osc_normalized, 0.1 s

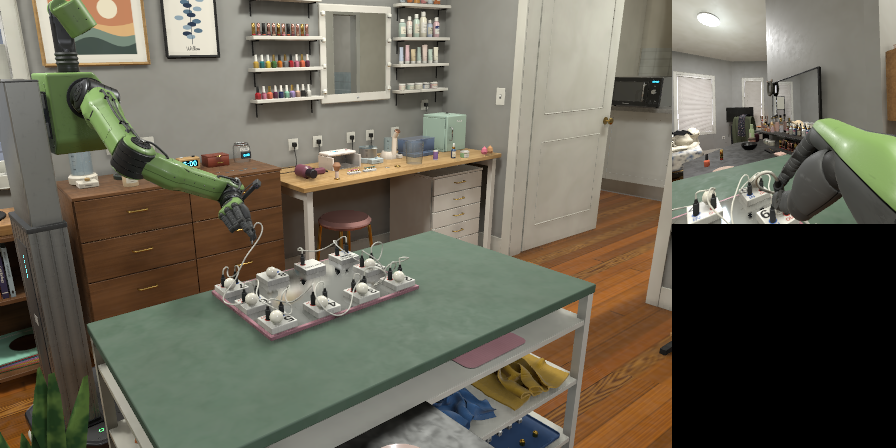R 234 -712 994, 4 -77 -63, -75 -44 49, 0, tips 13 37 124, 16 59 126, 7 45 65, -10 42 58. Base. Camera -446 -1850 1415, 62 73 -29, 76 -65 -2

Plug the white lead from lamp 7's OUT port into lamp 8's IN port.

[0.001, 0.000, 0.031, 0.000, 0.000, 0.000, 1.00, 0.000, 0.000, 0.000, 0.000, 0.000, 0.000, 0.000, 0.000, 0.000, 0.000, 0.000, 0.000, 0.000, 0.000, 0.000]
